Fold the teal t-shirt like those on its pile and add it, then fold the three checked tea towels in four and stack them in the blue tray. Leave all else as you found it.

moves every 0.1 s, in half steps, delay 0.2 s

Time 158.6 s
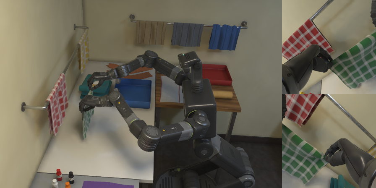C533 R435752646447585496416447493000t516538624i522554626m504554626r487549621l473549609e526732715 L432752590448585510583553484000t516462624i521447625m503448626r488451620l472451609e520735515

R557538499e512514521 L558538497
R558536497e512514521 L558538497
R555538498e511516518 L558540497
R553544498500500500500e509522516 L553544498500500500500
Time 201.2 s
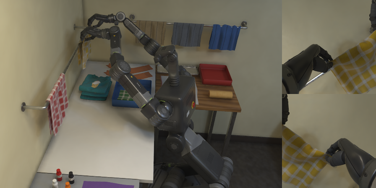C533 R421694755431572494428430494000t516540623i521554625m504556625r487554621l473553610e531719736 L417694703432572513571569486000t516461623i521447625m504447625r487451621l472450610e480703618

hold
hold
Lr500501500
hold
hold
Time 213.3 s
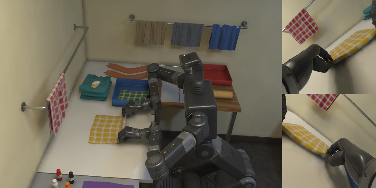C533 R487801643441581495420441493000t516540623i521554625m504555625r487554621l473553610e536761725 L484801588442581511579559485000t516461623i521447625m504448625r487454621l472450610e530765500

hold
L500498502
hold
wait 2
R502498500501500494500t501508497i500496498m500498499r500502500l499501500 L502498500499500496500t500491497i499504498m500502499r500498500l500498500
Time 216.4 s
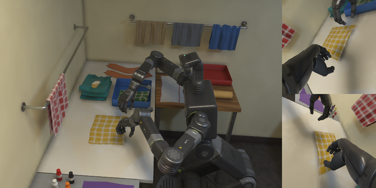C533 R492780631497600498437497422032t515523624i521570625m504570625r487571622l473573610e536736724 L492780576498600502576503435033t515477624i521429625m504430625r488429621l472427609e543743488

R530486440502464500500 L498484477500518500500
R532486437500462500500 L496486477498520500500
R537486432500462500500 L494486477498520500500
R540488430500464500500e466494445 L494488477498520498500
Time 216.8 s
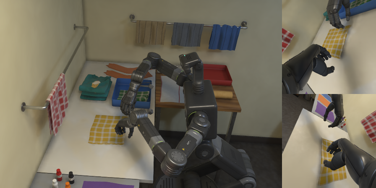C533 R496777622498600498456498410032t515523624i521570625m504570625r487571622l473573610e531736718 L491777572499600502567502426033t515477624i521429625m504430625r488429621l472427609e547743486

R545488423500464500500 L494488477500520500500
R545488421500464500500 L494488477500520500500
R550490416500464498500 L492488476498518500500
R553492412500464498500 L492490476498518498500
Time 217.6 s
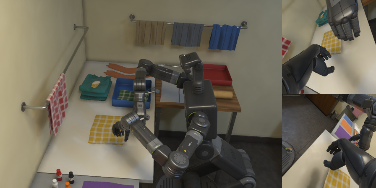C533 R514773588500600499509499400032t515523624i521570625m504570625r487571622l473573610e516736689 L488773561500600501544501410033t515477624i521429625m504430625r488429621l472427609e549744485

R539498442500478500500 L492494486498510500500
R531496453500484500500 L494498489498508500500
R519498473500490500500
L500498500500502500500
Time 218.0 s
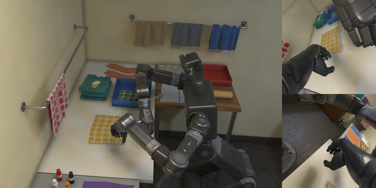C533 R523773573500600500528500404032t515523624i521570625m504570625r487571622l473573610e514735672 L486773557500600501534501406033t515477624i521429625m504430625r488429621l472427609e548744485

R504498501
hold
hold
B503500496
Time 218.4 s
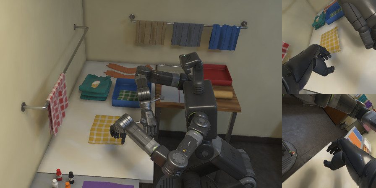C533 R525773569500600501532501405032t515523624i521570625m504570625r487571622l473573610e514736668 L485773556500600500532500405033t515477624i521429625m504430625r488429621l472427609e548744485

R502498502 B510499484
B521496467
B533494450
R493500507498500500500 B542492438
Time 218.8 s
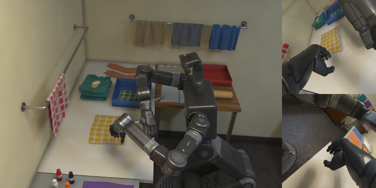C533 R524773570500600501530501405032t515523624i521570625m504570625r487571622l473573610e513736670 L483773558500600501530501405033t515477624i521429625m504430625r488429621l472427609e544744486

B546492431
B545491430
B543492433
B538493442
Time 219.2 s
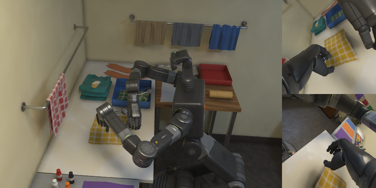C533 R502773589500600500514500401032t515523624i521570625m504570625r487571622l473573610e509736689 L460773583500600500514500401033t515477624i521429625m504430625r488429621l472427609e509744502

B529495456
B518497472
hold
hold
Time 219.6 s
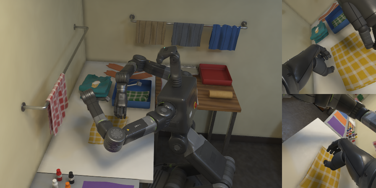C533 R486773609500600500499500400032t515523624i521570625m504570625r487571622l473573610e508736708 L443773610500600500499500400033t515477624i521429625m504430625r488429621l472427609e477744524

hold
L502498502
hold
hold
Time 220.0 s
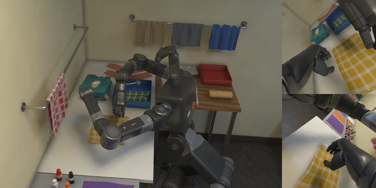C533 R484772613500600500496500400032t515523624i521570625m504570625r487571622l473573610e508735710 L441772615500600501496501400033t515477624i521429625m504430625r488429621l472427609e474744526

hold
hold
R501514504t500498500i500502500m500503500r500502500l500502499 L507514503t500502500i500498500m500498500r500497500l500498500
R498536510t500496500i500504500m500504500r500504500l500504499 L509534506t500504500i500496500m500496500r500496500l500496500
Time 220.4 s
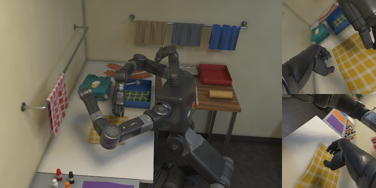C533 R483773614500600500496500400032t515523624i521570625m504570625r487571622l473573610e508736710 L440773616500600500495500400033t515477624i521429625m504430625r488429621l472427609e474744527

R495556513 L511554508
R495566513l500502500 L511564508500498500500
R496576509500498500500e499540508 L513576508
R499584508 L511582506500498502500
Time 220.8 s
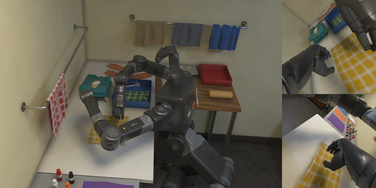C533 R482779615500600500496500400038t515520624i521574625m504574625r487574622l472576609e508740711 L442779616500600500496500400039t515480624i521426625m504426625r488426621l472424609e474746526

R501584504 L507584503
R504580503 L504580501e502516498
R502558500 L502558500
R502530502 L502528500
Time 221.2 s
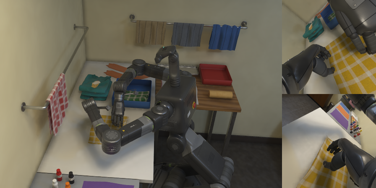C533 R481795616500600500497500400039t515520624i521574625m504574625r487575622l472577609e508749713 L443795618500600500497500400041t515481624i521425625m504426625r488425621l472423609e475751525

R502512500 L502512500
R504508501 L504508501
R502504500
hold
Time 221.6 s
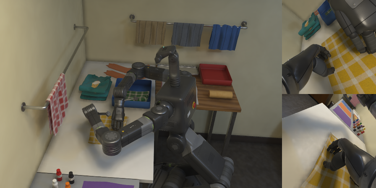C533 R481804616500600500497500400039t515520624i521574625m504574625r487575622l472577609e508754713 L443804617500600500497500400041t515481624i521425625m504426625r488425621l472423609e475752525

Rt500500501 Lm500500501
Rm500501501 Li500500501
Lt501499501
Rt500504500i500497500m500497500r500496500l500495500 Lt501496500i500503500m500503500r500503500l500505500
Rt500505500i500496500m500495500r500495500l500494500 Lt500495500i500506500m500505500r500504500l500506500
Rt500505500r500495500 L502502500t500494500m500505500r500504500
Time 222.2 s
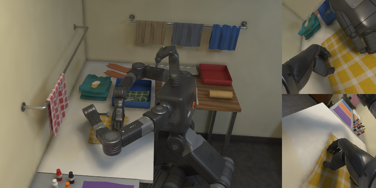C533 R481805616500600500497500400039t515520625i521574625m504574625r487575622l472577609e508754713 L443804618499600500497500400040t515481625i521426626m504426625r488425621l472423609e475752525

Rt500505500i500496500m500495500r500495500l500495500 Li500505500m500505500r500504500l500505500
Rt500505500i500496500m500495500r500495500l500495500 Lt500496500i500506500m500505500r500504500l500505500
Rt500505500i500496500m500495500r500495500l500495500 Lt500495500i500506500m500505500r500504500l500505500
Rt500506500i500496500m500495500r500495500l500495500 Lt500495500i500506500m500505500r500504500l500505500
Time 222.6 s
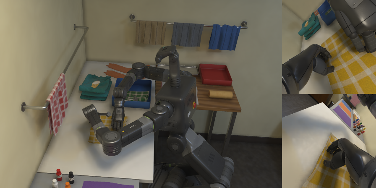C533 R481805616500600500497500400030t515524625i521570625m504569625r487569622l472570609e508754713 L443804618499600501497501400029t515476625i521432626m504432625r488431621l472430609e475752525

Rt500506500i500496500m500495500r500495500l500495500 Lt500495500i500506500m500505500r500504500l500505500
Rt500506499i500496500m500495500r500495500l500495500 Lt500495500i500506500m500505500r500504500l500505500
Rt500506499i500496500m500495500r500495500l500495500 Lt500495500i500506500m500505500r500504500l500505500
Rt500506500i500496500m500495500r500495500l500495500 Lt500494499i500507499m500505500r500504500l500505500
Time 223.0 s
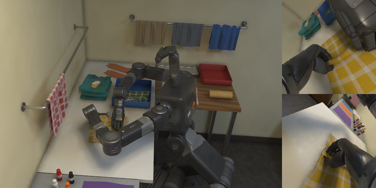C533 R481804616500600500497500400019t515529625i521565625m504563625r487562622l472563609e508754713 L443804618499600501497501400018t515471625i521438626m504438625r488436621l472437609e475752525

Ri500496500m500495500r500495500l500495500 Lt500494499i500507499m500505500r500504500l501505500
Rt500504500i500496500m500495500r500494500l500495500 Lt500494500i500506500m500505500r500504500l501505500
Rt501506500i500496500m500494500r500494500l501495500 Li500506500m500505500r500504500l500505500
Rt501507499i500495500m500494499r500494500l501495500 Lt500495500i500506499m500505500r500504500l500505500
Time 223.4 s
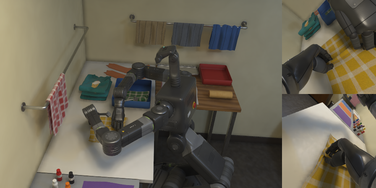C533 R481804616500600500497500400010t514534625i521560625m504557626r487556622l472557609e508754713 L443804618499600500497500400008t515467625i521445626m504444625r488440621l472443609e475752525

Ri500495500m500494499r500494500l500495500 Lt500492499i500507498m500505500r500504500l500505500
Rt500502499i500494500m500493499l500496500 Lt500496499i500504499m500506500r500504500l500504500
Ri500493499l500497500 Lt500494499r500505500
Ri500492499m501498499 Lt501485495i499509497m501504498r500507500
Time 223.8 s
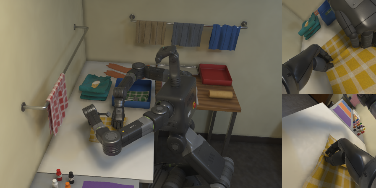C533 R481804616500600500497500400004t515536625i521557626m503553626r487549622l472551609e508754713 L443804618499600500497500400003t515465626i522447626m504448626r488445621l472449609e475752525

Ri500492498 Lt502475492i498513495m501505497
Rt501504499i499494498m501497499 Lt503470488i498516493m501506496
Rt502513496i499494497m500494498
Rt502522493i498490496m500492497
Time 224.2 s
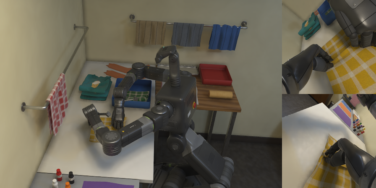C533 R481804616500600500497500400003t514534625i522552626m504552626r487548622l472549609e508754713 L443804618499600500497500400001t515464626i521448626m504449626r488452622l472451609e475752525

Rt503527490i498487495m501491496
Ri498487494
Ri499486494
Rt503524490
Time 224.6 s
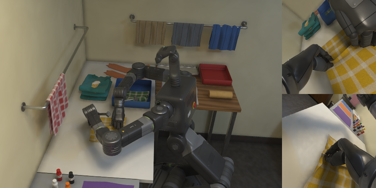C533 R481804616500600500497500400000t514537624i521552626m504551626r487548622l472549609e508754713 L443804617499600500497500400000t516463625i523448626m504449626r488453621l472451609e475752525

R504504503
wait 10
R504496503 L502496500
R504488503 L502486500
R504478501 L502476502
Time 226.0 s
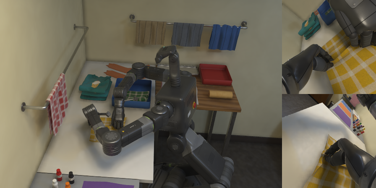C533 R481804616500600500497500400000t515538624i522552626m505551627r487548622l472549609e508754713 L443804617499600500497500400000t516463625i523448626m504449626r488453621l472451609e475752525

R504468501 L502468502i496515494
R504462501 L504462501
R504460501e500474498 L502460500
R504460501 L500460500
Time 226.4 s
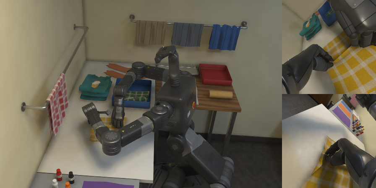C533 R481801616500600500497500400000t515538624i523553626m505551627r487548622l472549609e508752713 L443801618500600500497500400000t515462625i522448626m504450626r488453621l472451609e475751525

R504462501 L500462500
R506468501 L500466502
R506470501 L498468502
R506474501 L500474502
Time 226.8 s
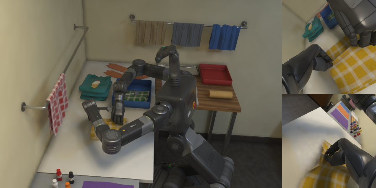C533 R481793616500600500497500400000t515538624i523553626m505551627r487548622l472549609e508747713 L443793617500600500497500400000t514462625i517448626m504450625r488453621l472451609e475749525

R504478499 L500478500
L500486500
hold
R506498501
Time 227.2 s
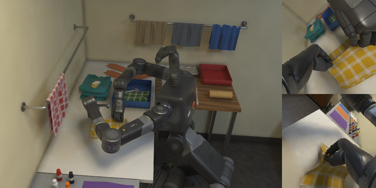C533 R481788616500600500497500400000t515538624i523553626m505551627r487548622l472549609e508745713 L443789618500600500497500400000t514462625i517448626m504450625r488453621l472451609e475748525

hold
hold
R506480501 L500478502
R506460501 L500458502
R506438503 L501438504
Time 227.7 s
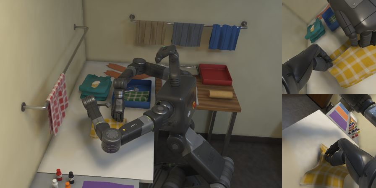C533 R481788616500600500497500400000t515538624i523553626m505551627r487548622l472549609e508745713 L443788617500600500497500400000t514462625i517448626m504450625r488453621l472451609e475748525

R509428506e504460499 L503428507
R512420512e507454503 L506418513
R516418521e512454510 L510416520e486468522
R524424535 L518422534e480468531
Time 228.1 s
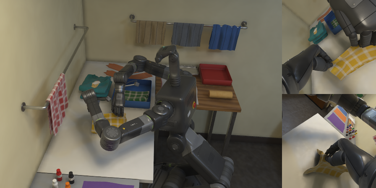C533 R482778617500600500497500400000t515538624i523553626m505551627r487548622l472549609e508740713 L444778618500600500497500400000t514462625i517448626m504450625r488453621l472451609e474746527

R530432546 L525430550e477466538
R538442558500502500500 L533442561500502500500e473468548
R541452563 L536452568
R546464568 L542464571
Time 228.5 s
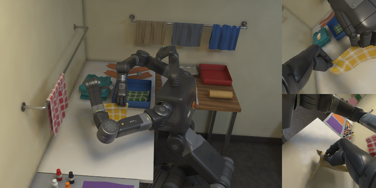C533 R486762624500600500496500400000t515538624i523553626m505551627r487548622l472549609e512732717 L448762626500600500497500400000t514462625i517448626m504450625r488453621l472451609e470739532

R548474568500502498500 L543474573500502502500
R552480571 L545480574
R552484571 L547484574e481470556
R554488571 L549486572
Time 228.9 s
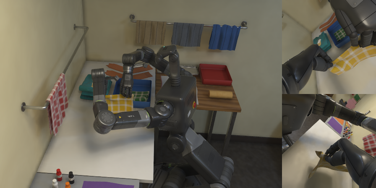C533 R494755638499600500495500400000t515538624i523553626m505551627r487548622l472549609e520730729 L456755639500600500495500400000t514462625i517448626m504450625r488453621l472451609e465734543

R554490571e558506558 L549488572
R553492573 L549492574500502500500
R549494572500502500500 L544494578
R545496574 L541494577e493474572
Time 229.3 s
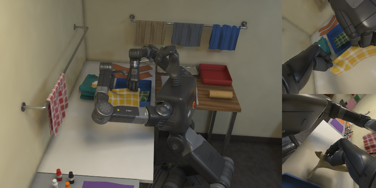C533 R504753652499600500495500400000t515538624i523553626m505551627r487548622l472549609e530732741 L466753654500600500494500400000t514462625i517448626m504450625r488453621l472451609e461728554

R541498573 L537496576e497472571
R536498568 L532498569
R531498561 L525498562
R525500551 L519500552
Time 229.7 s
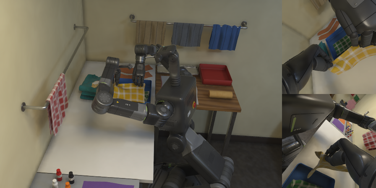C533 R512753667499600499494499400000t515538624i523553626m505551627r487548622l472549609e544735751 L474752669500600499493499400000t514462625i517448626m504450625r488453621l472451609e460723569

R519498542 L515498541
R512498523 L508498524
hold
hold
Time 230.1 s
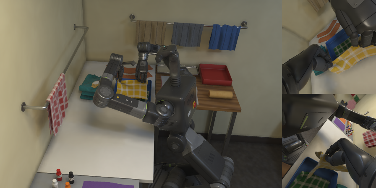C533 R516753677499600499494499400000t515538624i523553626m505551627r487548622l472549609e554739756 L478753679500600499493499400000t514462625i517448626m504450625r488453621l472451609e460721580

hold
hold
hold
hold
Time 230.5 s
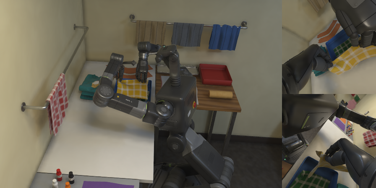C533 R516753677499600500494500400000t515538624i523553626m505551627r487548622l472549609e555739757 L478752679500600500494500400000t514462625i517448626m504450625r488453621l472451609e460721581

hold
hold
hold
hold
